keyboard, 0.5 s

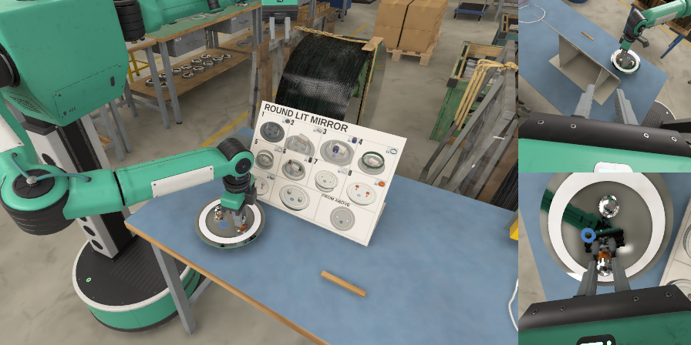R -64 622 564, 1 100 1, 34 -1 94, 23. L 58 272 981, -1 64 -77, -100 -1 1, 33. Base. Camera 686, -1 63 77, 100 2 0

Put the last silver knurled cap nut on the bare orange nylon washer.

R> d1 f7 x23
